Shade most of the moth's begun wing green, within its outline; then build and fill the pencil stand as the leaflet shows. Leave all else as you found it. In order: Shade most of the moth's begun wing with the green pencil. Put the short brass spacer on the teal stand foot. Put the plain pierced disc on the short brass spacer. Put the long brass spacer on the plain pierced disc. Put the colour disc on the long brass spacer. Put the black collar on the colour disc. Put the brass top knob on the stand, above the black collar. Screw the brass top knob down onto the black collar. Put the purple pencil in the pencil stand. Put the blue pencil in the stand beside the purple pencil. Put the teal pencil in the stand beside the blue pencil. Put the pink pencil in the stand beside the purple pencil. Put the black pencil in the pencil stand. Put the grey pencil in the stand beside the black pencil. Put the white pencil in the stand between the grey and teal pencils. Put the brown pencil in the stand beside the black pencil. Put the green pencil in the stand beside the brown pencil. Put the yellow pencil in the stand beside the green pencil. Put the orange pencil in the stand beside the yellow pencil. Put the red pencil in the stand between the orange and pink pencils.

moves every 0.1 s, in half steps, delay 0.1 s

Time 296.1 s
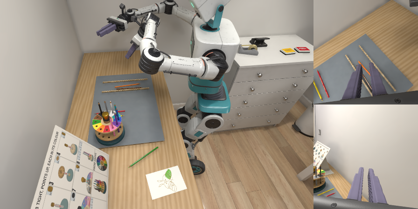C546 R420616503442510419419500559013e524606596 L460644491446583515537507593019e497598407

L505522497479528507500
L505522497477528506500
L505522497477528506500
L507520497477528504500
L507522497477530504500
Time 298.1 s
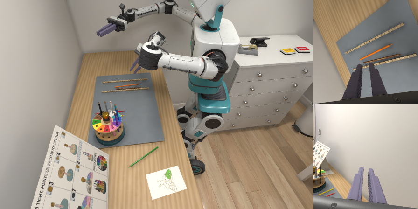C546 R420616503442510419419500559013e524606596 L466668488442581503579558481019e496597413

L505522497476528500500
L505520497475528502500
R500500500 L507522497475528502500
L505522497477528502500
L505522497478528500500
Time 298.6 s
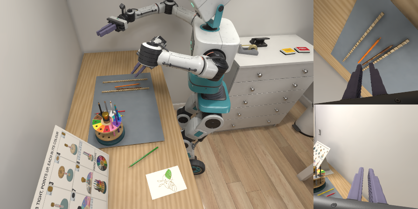C546 R420616504442510419419500559013e524606596 L467674487441581501570552451019e495596416

L505522497476528500500
L505522497476526500500
L506520499476526500500
L506522499476528500500
L504522499476528500500
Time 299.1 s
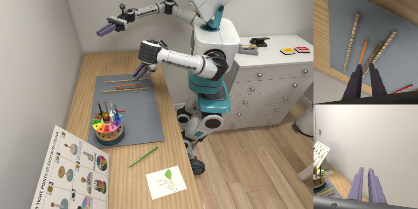C546 R420616503442510419419500559013e524606596 L469680486440580497551536422019e495596421

L507522497476528500500
L507520497476528500500
L504522499476528498500
L504522499476526498500e502494523
L504520499478524498500
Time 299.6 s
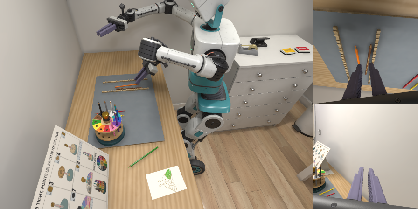C546 R420616503442510419419500559013e524606596 L470686486440580495528515405019e495596426

L504514499482520499500
L502510498488514500500
L502506498494508501500
L502504500498504500500
hold
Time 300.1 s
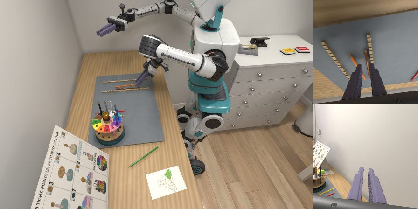C546 R420616503442510419419500559013e524606596 L471690485439579493512501401019e495595430

L500500500500500500500
hold
L500500500500500500481
L500502500
L500504498
L501508496
L501512496
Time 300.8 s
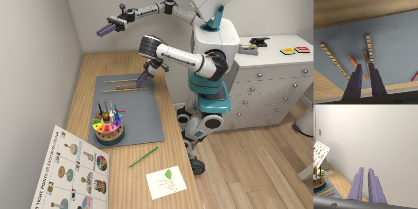C546 R420616503442510419419500559013e524606596 L471691485439579493511500401019e495596430

L500512498
L500512498
L500512498
L500512500
L500510502
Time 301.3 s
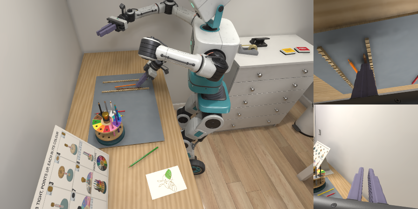C546 R420616503442510419419500559013e524606596 L471694484439579493511500401000e494598430

L500508502
L501506508
L500504514
L499504516
L500504514
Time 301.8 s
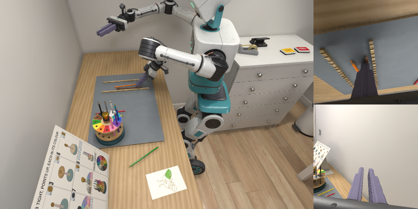C546 R420616503442510419419500559013e524606596 L471695487439579493511500401000e494599432

L500500514
L501498506
L501494494
L500492488
L500498486
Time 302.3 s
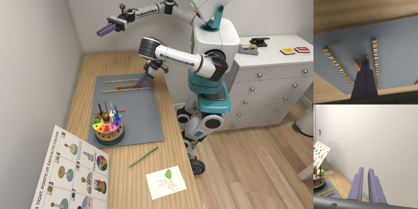C546 R420616503442510419419500559013e524606596 L471695488439579493511500401000e494599433

L502506488
L501508494
L500506502
L498504510
L498502514
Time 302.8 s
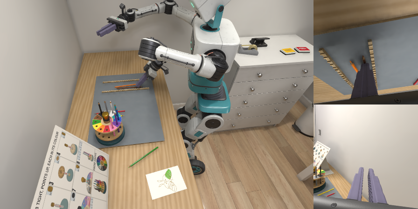C546 R420616503442510419419500559013e524606596 L471695486439579493511500401000e494599432

L498498510
L501492504500500500519
L506484499
L509480497
L506486499
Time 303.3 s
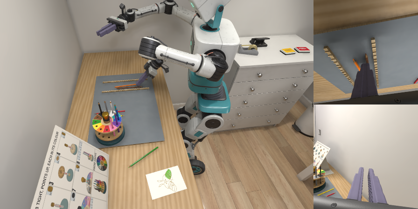C546 R420616503442510419419500559013e524606596 L472693487439579493511500401000e494598433

L502492498
hold
L500500500
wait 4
L500504500
L500510500
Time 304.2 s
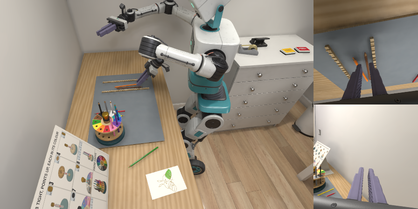C546 R420616503442510419419500559013e524606596 L473692487439579493511500401019e495597432

L500518500
L500522500
L500520500
L500514500
L500508498e501498506
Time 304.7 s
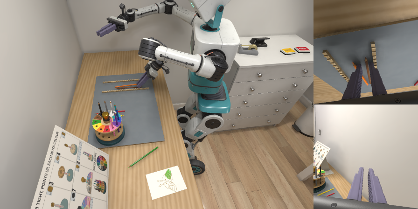C546 R420616503442510419419500559013e524606596 L473696487439579493511500401019e494600433

hold
hold
L500500500500500500481
hold
hold
hold
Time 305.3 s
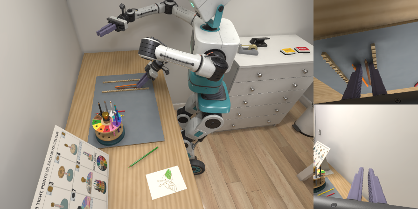C546 R420616503442510419419500559013e524606596 L473697487439579493511500401019e494600434

hold
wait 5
L500492500
L500482500
L495466495502498498500
L487452490506496499500
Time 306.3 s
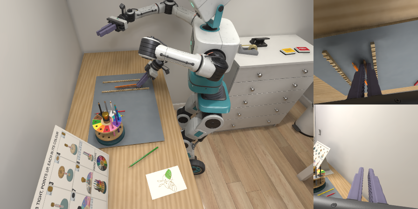C546 R420616503442510419419500559013e524606596 L473695487439579493511500401006e494599434

L475436480512492498500
L466424474519490497500
L459418467523488496500
L458420463523486496500
L454420462525484496500
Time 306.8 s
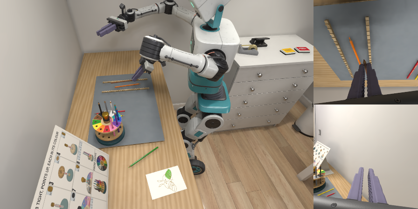C546 R420616503442510419419500559013e524606596 L465677481441581500519514403006e498589414

L451418464525484498500
L453416464525484498500e539484425
L454420462525484496500e537490433
L454426462525484494500e534498439
L458438459525484494500
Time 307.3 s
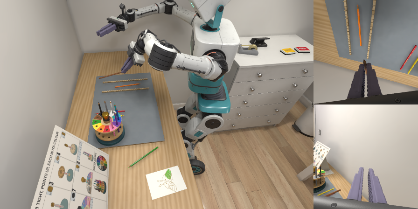C546 R420616503442510419419500559013e524606596 L453654471443582511534535413006e508585392

L463454455527484494500
L465470454528482492500
L469484452528482488500
L471490453528482488500
L472492451528482488500
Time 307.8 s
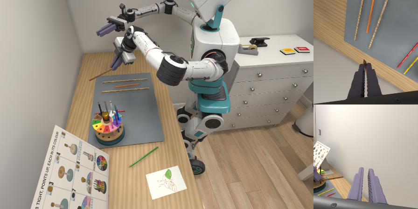C546 R420616503442510419419500559013e524606596 L443643459447582523550552431006e515590378

L472492451528482488500
L472492451528482488500
L474492451529482486500e520518475
L478492450529482485500
L480490450527482484500
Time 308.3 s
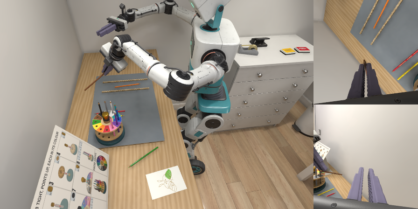C546 R420616503442510419419500559013e524606596 L436641447451580535565560454006e521597369

L480492450525482482500
L482492448526482480500
L484492449526484480500
L482490448525484482500
L484492451523482482500
